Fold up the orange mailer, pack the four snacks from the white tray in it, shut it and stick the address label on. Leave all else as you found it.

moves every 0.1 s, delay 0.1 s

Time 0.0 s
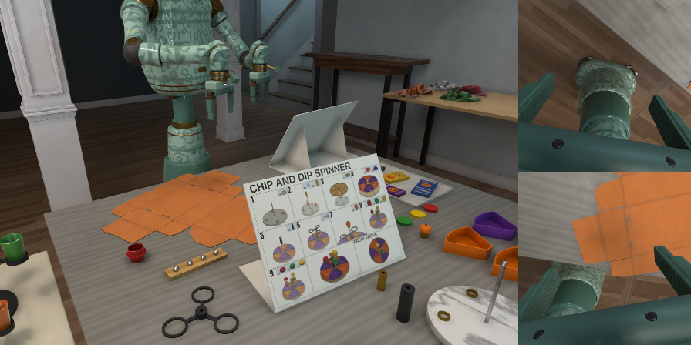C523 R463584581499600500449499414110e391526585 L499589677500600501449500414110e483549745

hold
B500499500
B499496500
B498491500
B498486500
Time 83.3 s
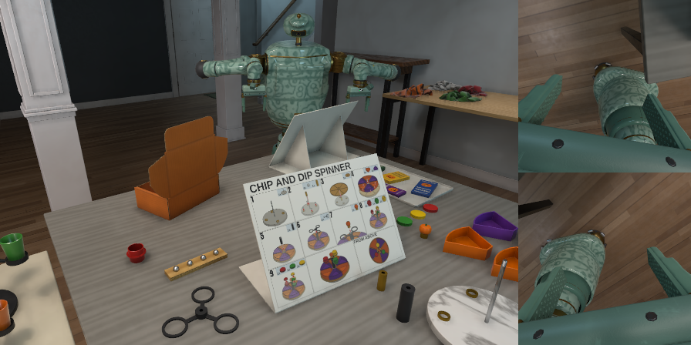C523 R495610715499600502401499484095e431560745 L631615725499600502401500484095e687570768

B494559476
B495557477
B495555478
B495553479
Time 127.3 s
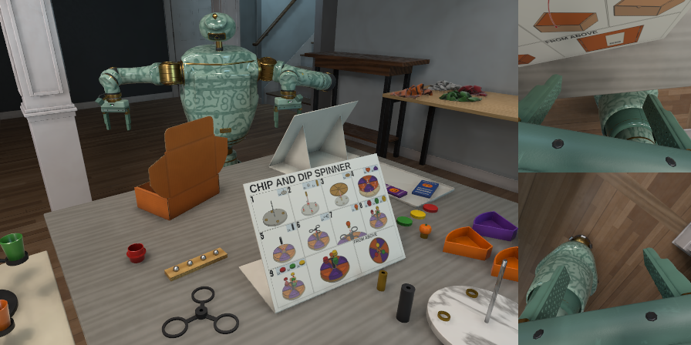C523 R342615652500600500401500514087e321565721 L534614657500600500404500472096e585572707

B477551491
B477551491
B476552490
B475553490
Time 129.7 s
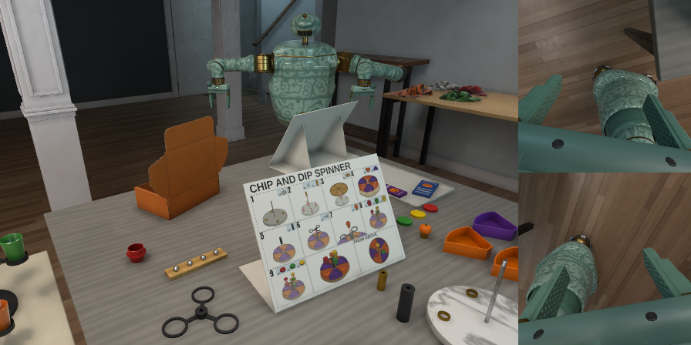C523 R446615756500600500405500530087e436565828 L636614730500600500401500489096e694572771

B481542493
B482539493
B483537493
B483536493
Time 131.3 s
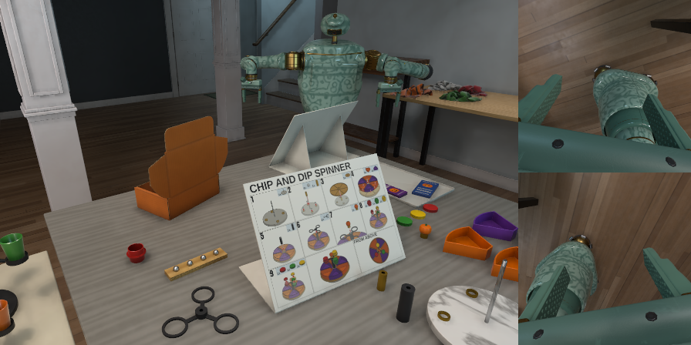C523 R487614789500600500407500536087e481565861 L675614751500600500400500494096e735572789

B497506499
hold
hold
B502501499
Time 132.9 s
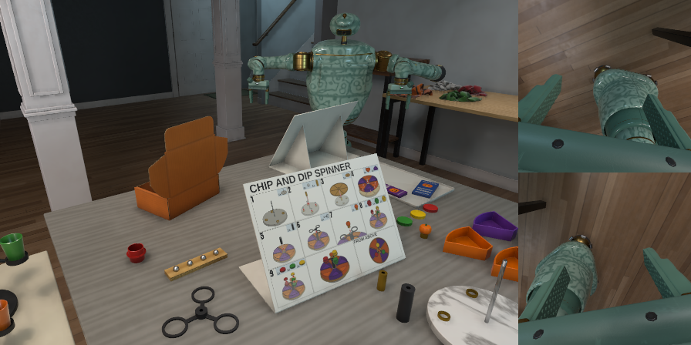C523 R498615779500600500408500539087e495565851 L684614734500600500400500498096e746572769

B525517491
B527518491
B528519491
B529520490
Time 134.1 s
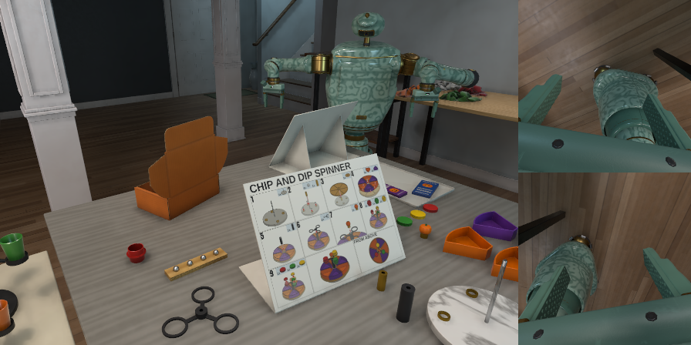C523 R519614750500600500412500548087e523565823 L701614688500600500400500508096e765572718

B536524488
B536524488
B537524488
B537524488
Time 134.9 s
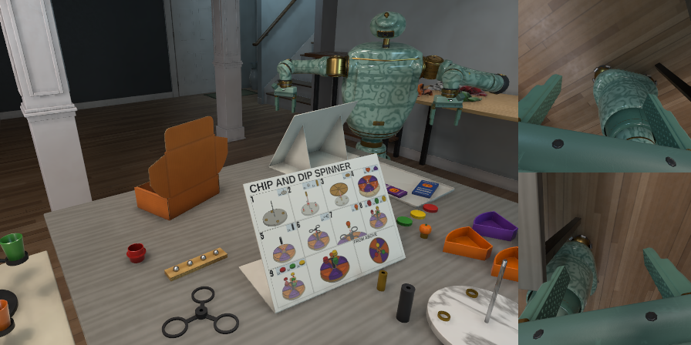C523 R534614727500600500416500554087e542565799 L710614652500600500401500515096e777572677

B534523488
B534523488
B533522489
B533521489
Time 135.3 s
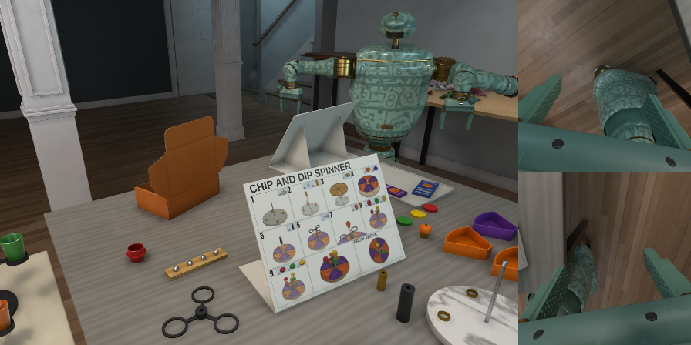C523 R540614716500600500418500557087e551565787 L714614635500600500402500518096e781572657

B531521490
B530520490
B529519490
B528519491
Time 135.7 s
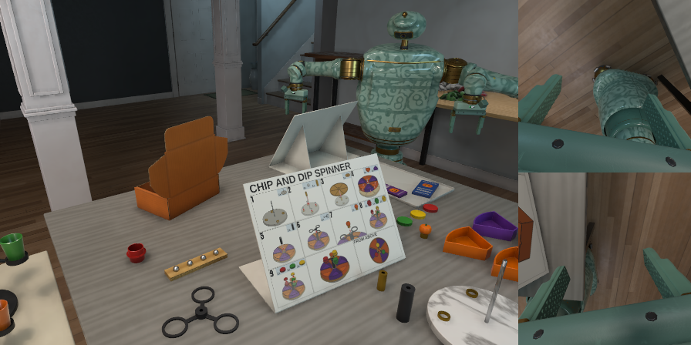C523 R545614706500600500419500559087e558565777 L716614619500600500402500521096e784572640

B526518492
B525517492
B523515492
B521514492
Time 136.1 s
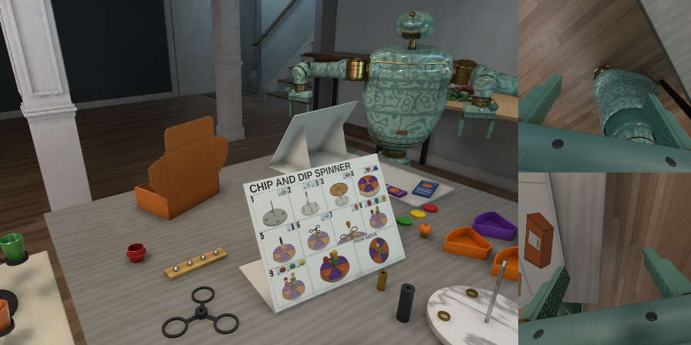C523 R549614697500600500421500561087e564565768 L718614607500600500403500523096e787572625

B520513493
B518512494
B516511495
B514510495
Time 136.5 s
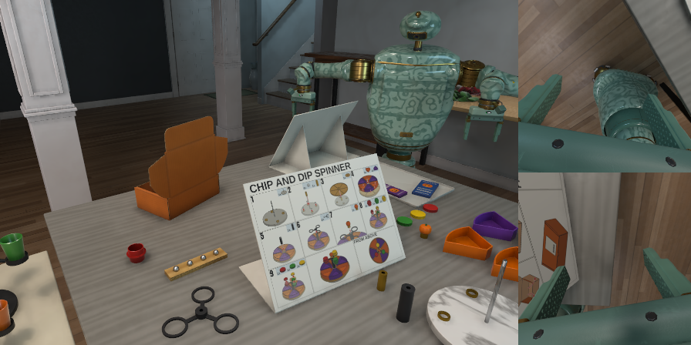C523 R552615691500600500422500562087e568565761 L719614597500600500403500525096e788572615

B513509496
B511507496
B509506497
B506505498
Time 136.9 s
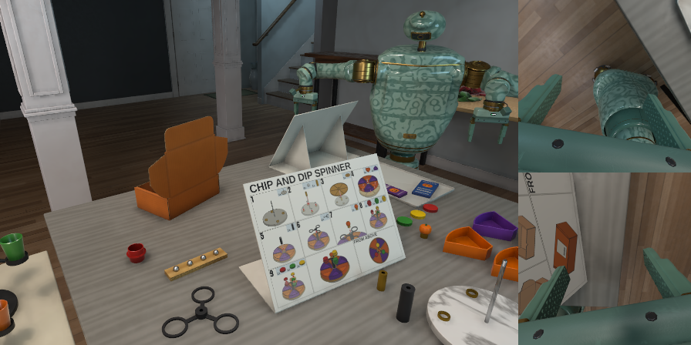C523 R553615687500600500423500563087e571565757 L720614591500600500404500526096e789572608

B504503499
B503501499
hold
hold
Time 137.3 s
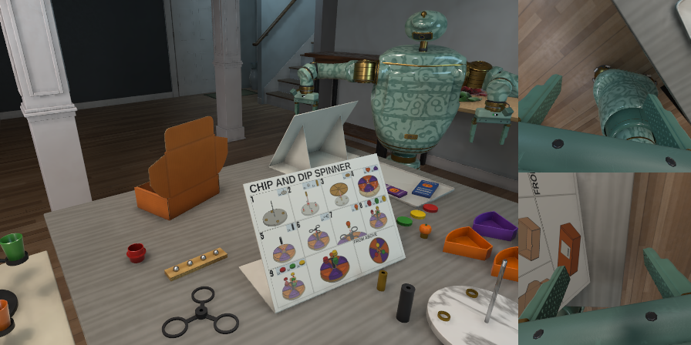C523 R554615686500600500423500564087e571565756 L720614590500600500404500527096e789572606

hold
R491478484490496506491 L484504497500503500500
R480457466481493512484e497512496 L466509492500507500500
R475447458477491514500e492517489 L458511490500509500500
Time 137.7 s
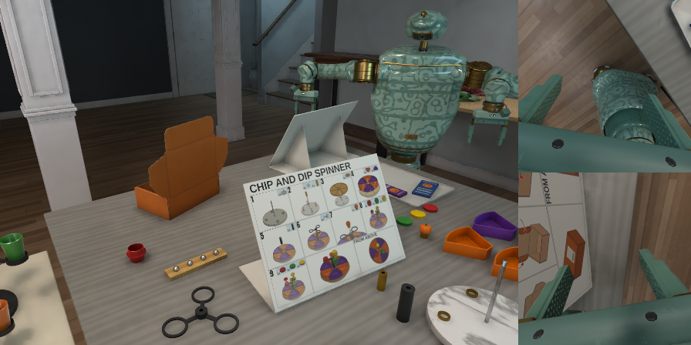C523 R550606679492599487420502560071e571567755 L713616589500600500405500531096e783574602

R476447457477490515493e488517486 L459511491500509500500
R480447456477490515500e487515483 L459510492499508500500
R484449454477490514496e485512479 L459510491499508500500
R495457447481488511500e480504473 L459511490499509500500
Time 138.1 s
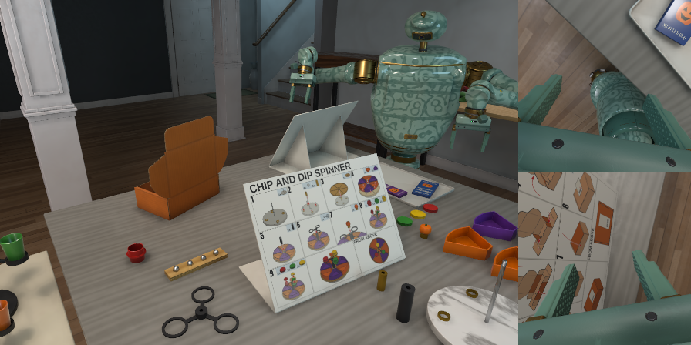C523 R541584661477586454412501547060e565573748 L696621585501600500409500542096e766579595

R509468441485487508500e477495468 L459511490499509501500
R522481440491486505500e476487464 L459511491499509501500
R531492441495486502500e477481461 L459510491499508501500
R536498442498486501500 L459510491499508501500
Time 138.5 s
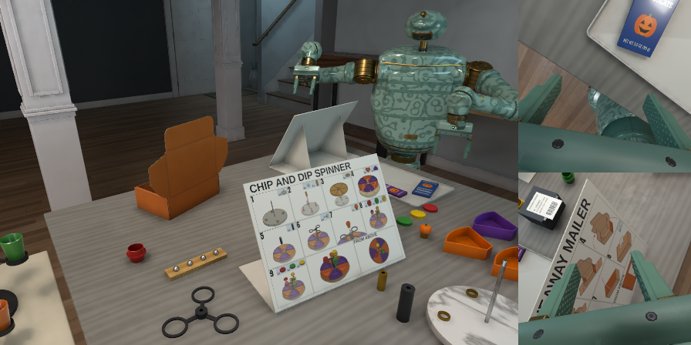C523 R548576636482577439404500529060e555568733 L679626581500600500416500554096e748583593

R538501443499486500500 L462510491499508500500
R538501443499486500500 L475506494
R538501444499486500500 L491502498500502501500
R538501444499486500500e493473446
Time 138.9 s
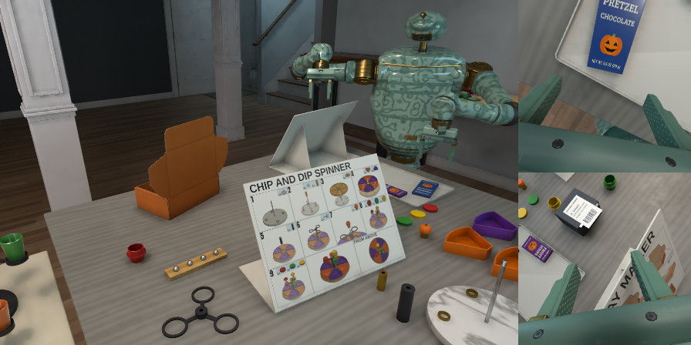C523 R563576612494577436400500509060e548557713 L668628579501600500420500560096e737586593

R536501447499487500500e499475449
R523501467499492500500 L500499501499500500500
R509501488
hold
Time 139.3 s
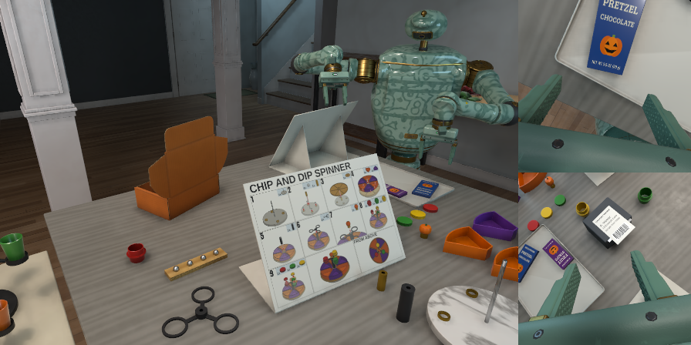C523 R572577597501577436400500497060e547550699 L668629579500600500420500560096e738585594

hold
hold
hold
hold
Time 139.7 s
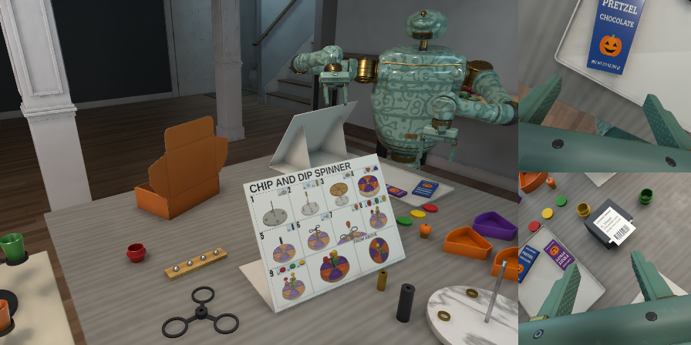C523 R572577597501577436400500497060e547550699 L668628579500600500420500560096e738585594

R501499500
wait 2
R500500500
hold
L495506494500500500491
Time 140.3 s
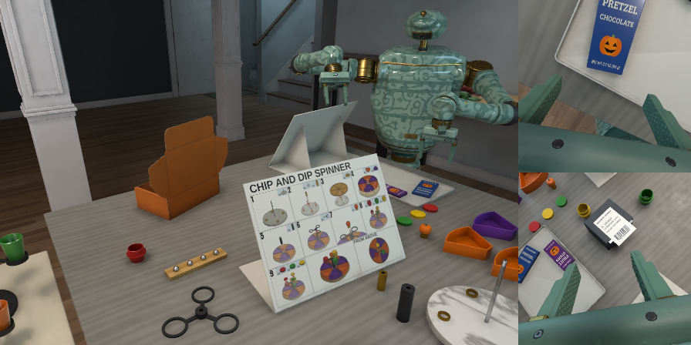C523 R572577596501577436400500497060e547550698 L668628579500600500420500560096e738585594

L486518481e480515506
L480529474500500500485
L479533473
L484533479
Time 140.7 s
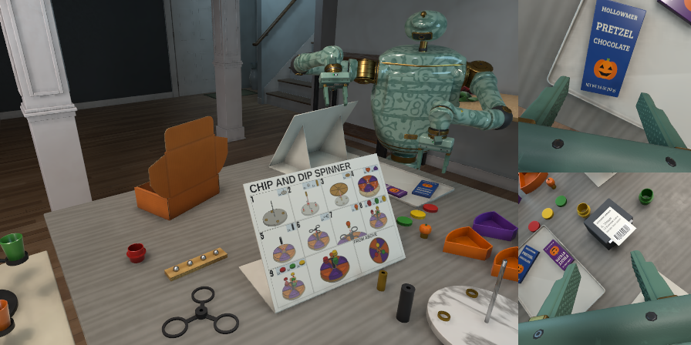C523 R572577596501577436400500497060e547551698 L661639570501600501420500560079e727591597

L492535489
L498530495
L500521498
L500512499
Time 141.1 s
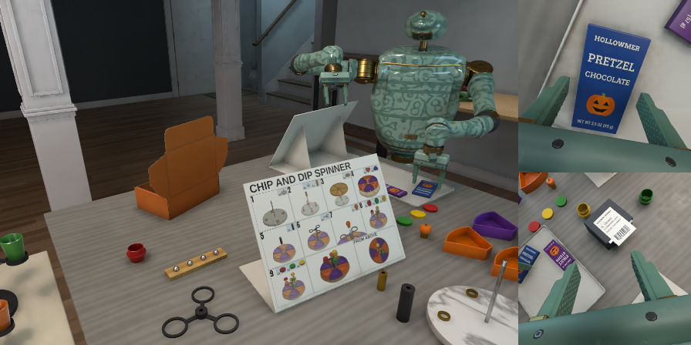C523 R573577596501577436400500497060e547551698 L659651567501600501420500560079e722596601

L500509501499500501500
L500507500
hold
hold
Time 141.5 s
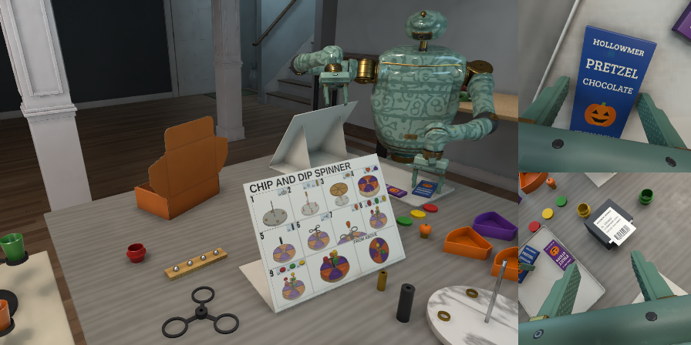C523 R573577596501577436400500497060e547551698 L659654567500600500420500560079e722597601

hold
L500499501500500500476
hold
hold
hold
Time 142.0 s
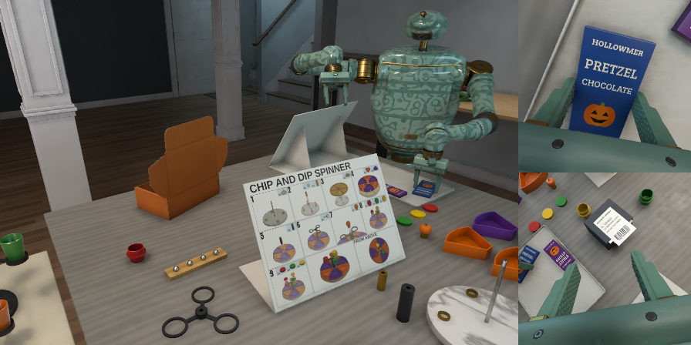C523 R573577596501577436400500497060e547551698 L659654567500600500420500560065e722597601

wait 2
R518513485504494500506 L500472501
R535528469508489501511e506487453 L501445501e502490494
R544538464512486503500 L507434502e512471483
R543542470514485504505 L516438506501498499500
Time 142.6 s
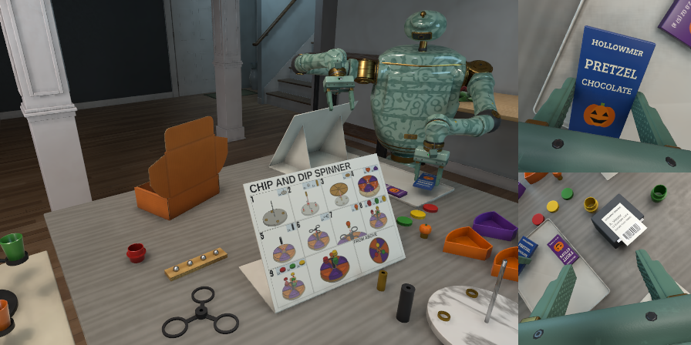C523 R582585588507581442401499487071e549547683 L659640567499600500420499560065e725591598

R542548480517483506500 L531445513501495499500
R539552487519482509505 L545457519501494500500
R538555490520482510500 L555467523501493500500
R537555492521482510504 L559474524502492499500
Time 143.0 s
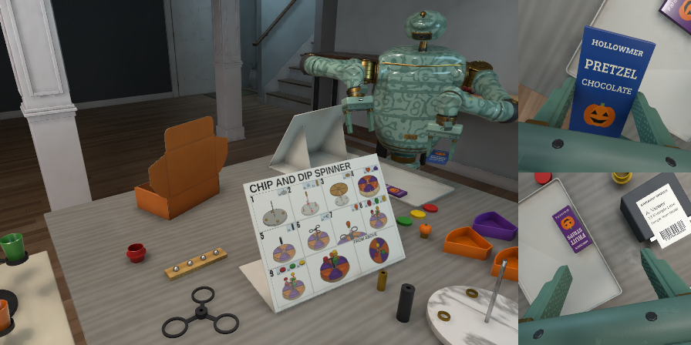C523 R598606580510594468407497462081e560548657 L673619572499600498416500554065e745579591

R536555493521481510500 L560479525502491499500e561480505
R533550493520482510500 L561482526502491499500e562484512
R521531496512489507500 L563487527502491499500
R508510499 L563492527502492499500
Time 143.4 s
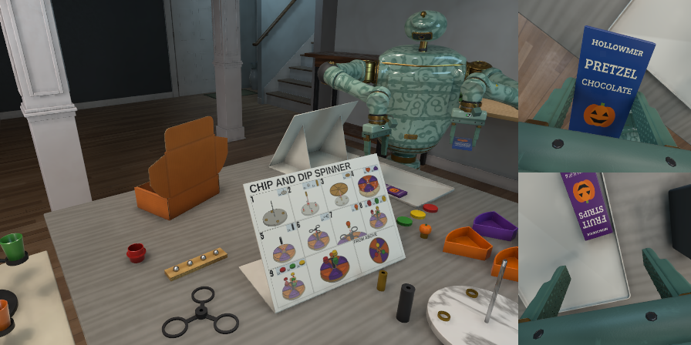C523 R613628576501600499421500439085e578555637 L698611582499600499410500543065e771572596

R500500502 L562496528501492499500
L562500527501491500500
R500499500 L564503526501491500500e558495550
L559503524501492499500
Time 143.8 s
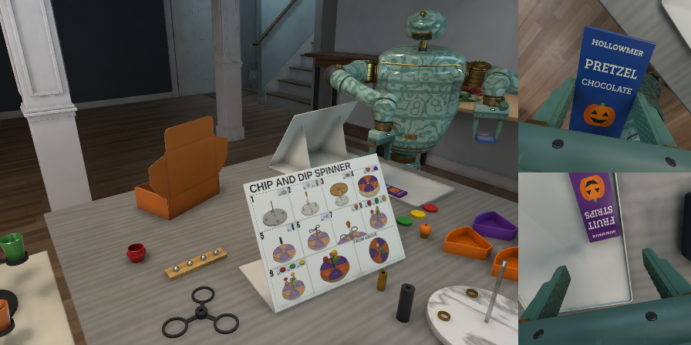C523 R613629576500600500421500438085e578555637 L724610592499600499405499532065e797569612

L538501517501495499500
L514499507
hold
hold
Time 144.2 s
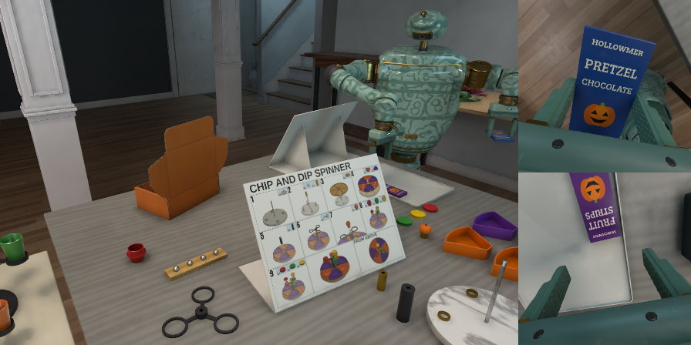C523 R613628576500600500421500439085e578555637 L737611598500600500404500527065e805567621

R513512492500500500491
R526524485500500500483
R531532481
R529532482500500500481
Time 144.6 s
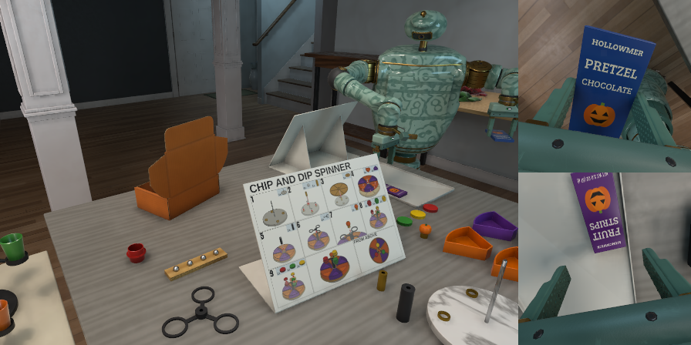C523 R620635572500600500421500439085e587561631 L737611598500600500404500526065e805567621

R520532488
R511532494e518519494
R504523498
R501513500
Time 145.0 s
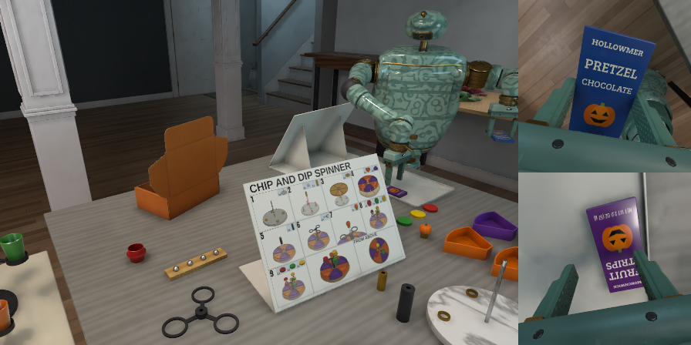C523 R627649567500600501421500439066e595569627 L737611598500600500404500527065e805567621

R500507500
R501506501
R504506503
R507506506
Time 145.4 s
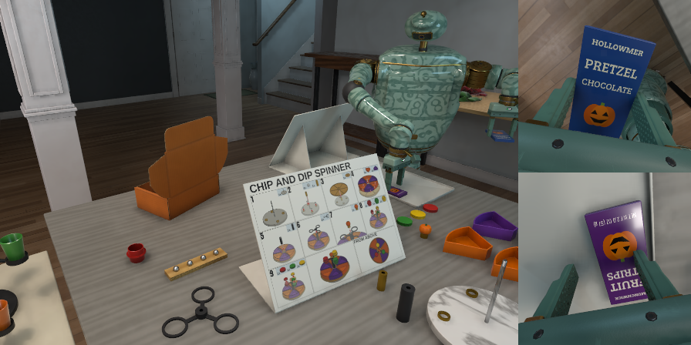C523 R627651567499600499421499439066e596570627 L737610598500600500404500526065e805567621

R510505509 L500500500
R508505509
R505505507
hold
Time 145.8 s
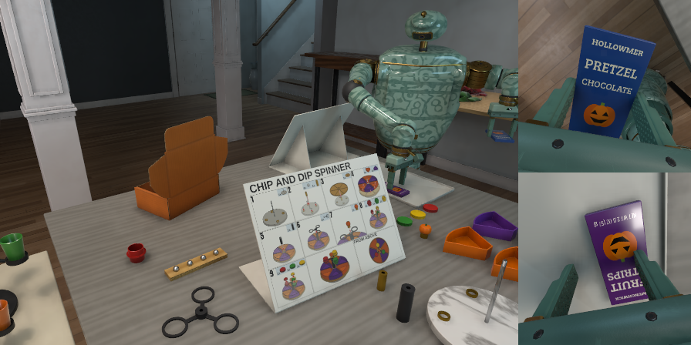C523 R631651570499600499421498439066e595569627 L737611598500600500404500526065e805567622

hold
R500499501
R498493499501499498500
R491492494
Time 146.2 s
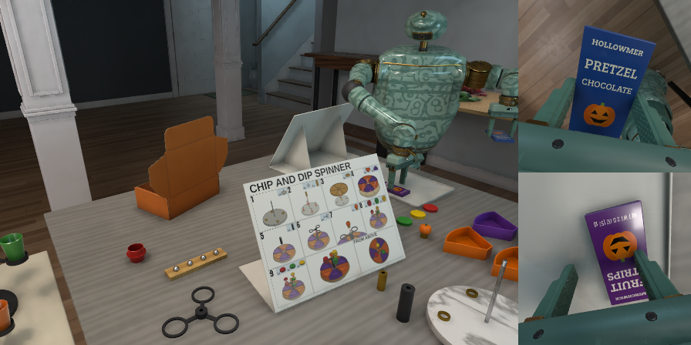C523 R631651570499600499421499438066e595569627 L737611598500600500404500526065e805567621

R486496490
R489504493501500500500
R496509497
R500511500
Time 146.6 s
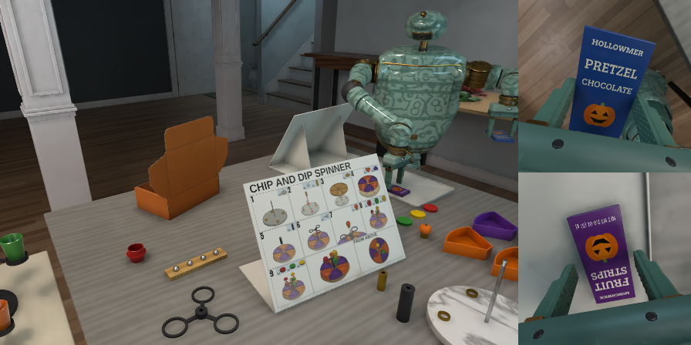C523 R626650567500600500422500438066e596571627 L737611598500600500404500526065e805567621

R500509500
R499505500
R500502501
hold
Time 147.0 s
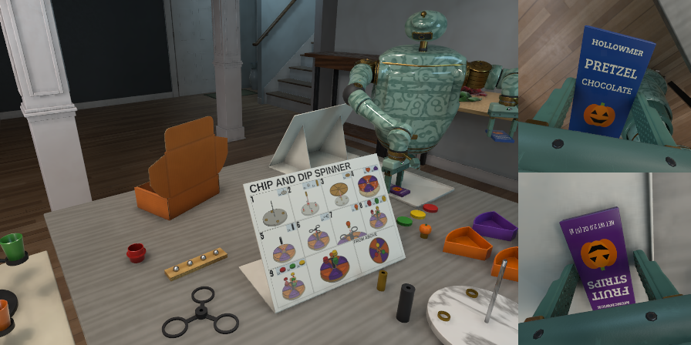C523 R626654567500600500422500438066e596573627 L737611598500600500404500526065e805567621

R500500501500500500479
hold
hold
hold
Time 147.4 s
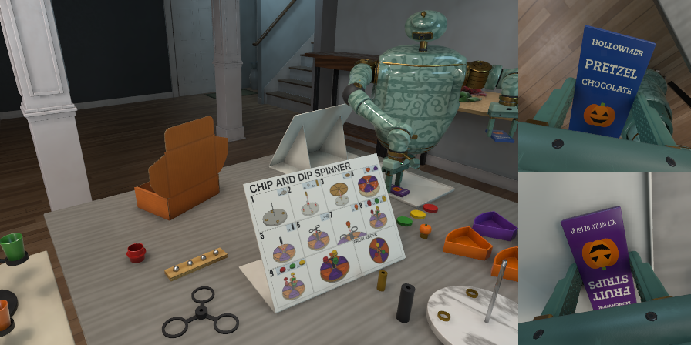C523 R626654567500600500422500438054e596573627 L737611598500600500404500526065e805567621

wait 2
R500473501
R497447502498501499500e481464503
R488434505495504497500e467455512
R479438510492508495500
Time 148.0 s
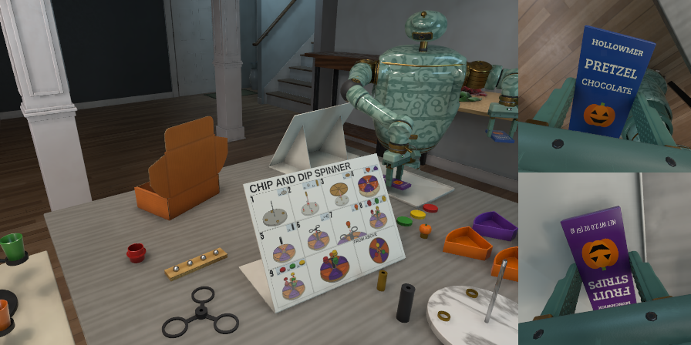C523 R625640567501600498421499439054e589561630 L737611598500600500404500526065e805567622

R470443512488511494500
R465446514486513493500
R463447515485514492500
R462447515484514492500
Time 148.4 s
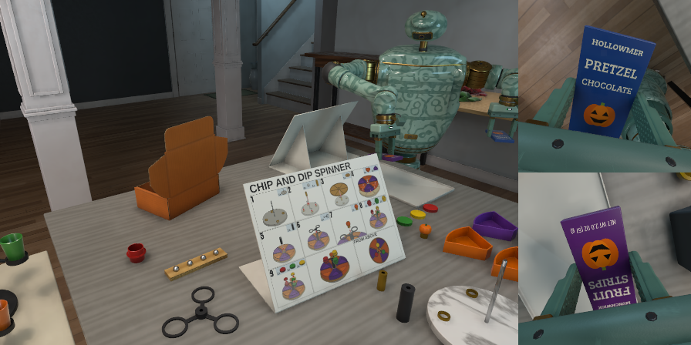C523 R613617572507597479412496453054e568549647 L737611598500600500404500526065e805567622

R461447516484514492500
R461447517485514492500
R461449519485514493500
R460451522485514495500
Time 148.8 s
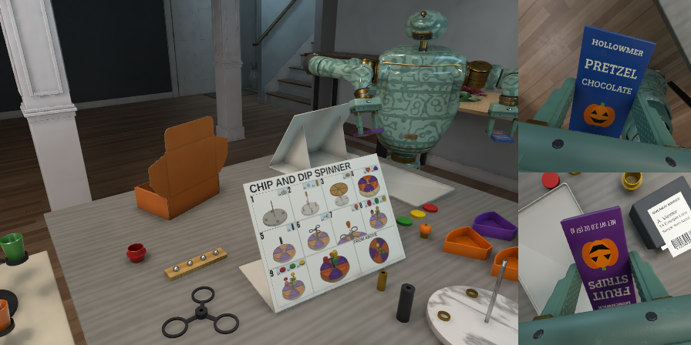C523 R597595579511589455404498473054e554545670 L737611598500600500404500526065e805567622

R459452526485514496500
R458454530486515497500
R458457533487515498500
R461461532488514499500
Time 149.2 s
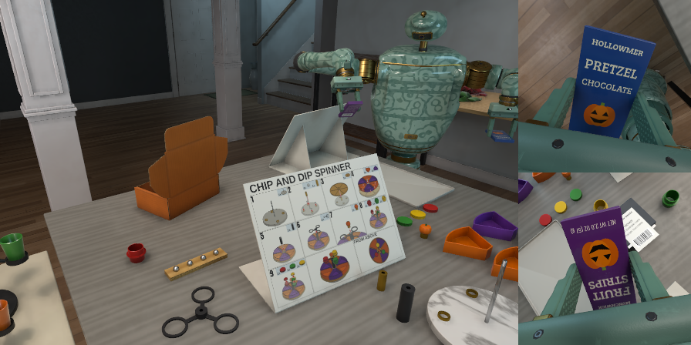C523 R580576590504577436400500494054e548548693 L737611598500600500404500526065e805567622

R475475521493509500500
hold
hold
R500499500499500500500
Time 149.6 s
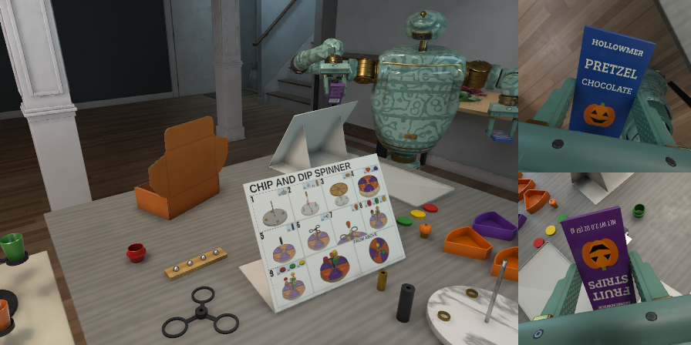C523 R571568597497571430400500504054e547550700 L737611598500600500404500526065e805567622

hold
hold
hold
hold
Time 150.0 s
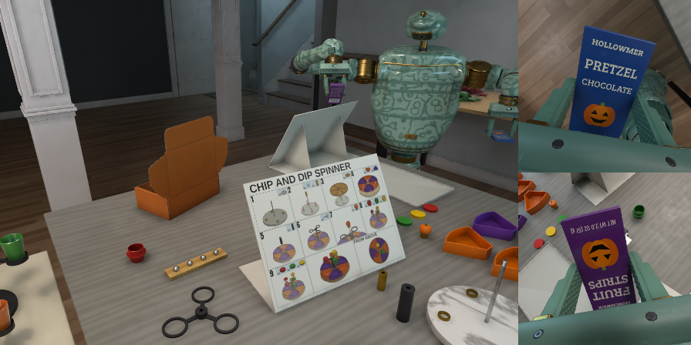C523 R571568597497570429400500504054e547550701 L737611598500600500404500526065e805567621

B499499501
B496498503
B491495506
B486492510
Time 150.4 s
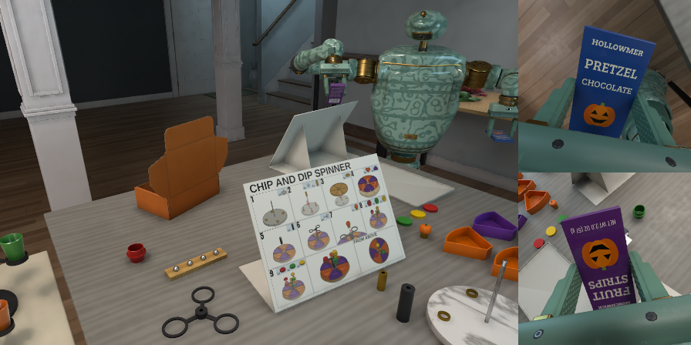C523 R571568598497571429400500504054e547550702 L737611599500600500403500526065e805567625

B481489513
B476486516
B471484519
B467481523
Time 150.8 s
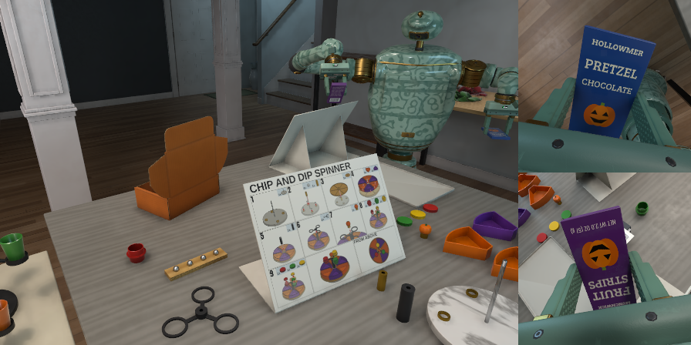C523 R573568603500571429400500500054e544550706 L739611611500600500402500522065e805567641

B464479525
B460477528
B456475530
B453472532
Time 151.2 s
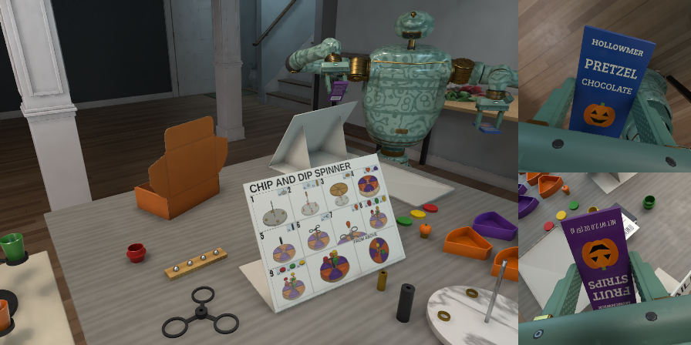C523 R577568612506571429400500492054e539550713 L741611633500600500401500514065e805567669

B451471533
B448469536
B447468537
B446468537
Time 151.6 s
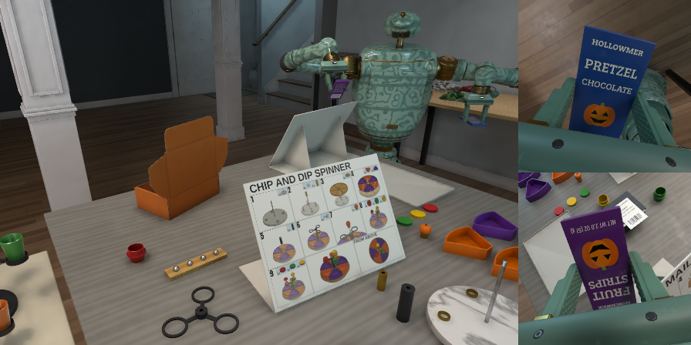C523 R579568625513571430402500482054e532550721 L741611662500600500400500504065e801567705

B445467538
B444466539
B444467539
B445467538
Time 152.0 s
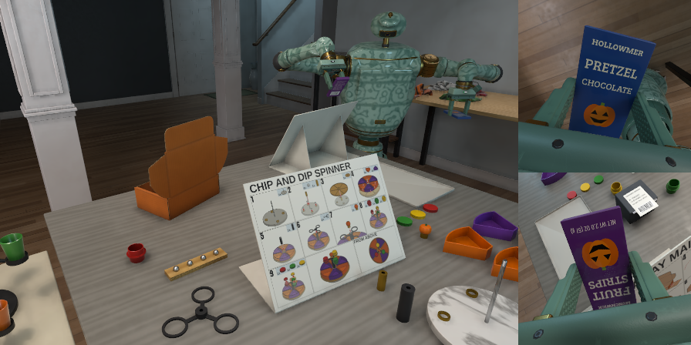C523 R581568639521571432404500471054e523550730 L738611694500600500400500493065e792567744

B446468537
B447469536
B449470535
B451471534
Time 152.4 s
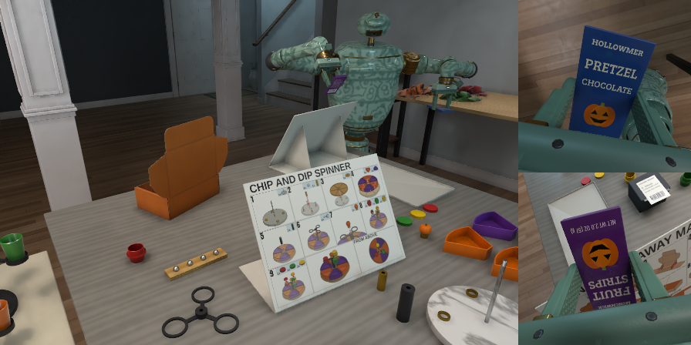C523 R581568653528571435408500461054e514550737 L731611725500600500402500482065e780567780

B454472532
B457475529
B460477527
B464479525
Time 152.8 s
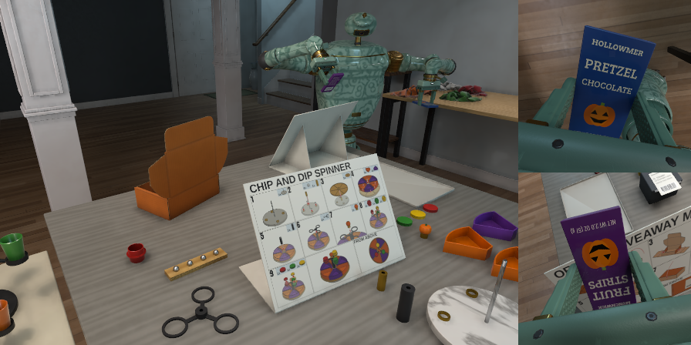C523 R580568665534571438412500452054e505550742 L722611750500600500404500473065e767567808

B468481522
B472484519
B477487516
B482490512
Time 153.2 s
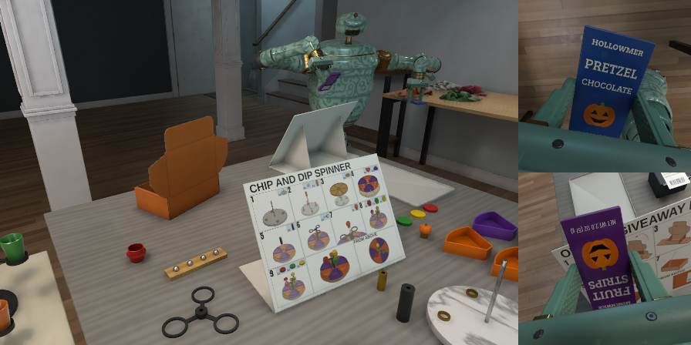C523 R578568673538570440415500447054e500550744 L715611767500600500405500467065e757567826

B486492509
B491495506
hold
B500498501
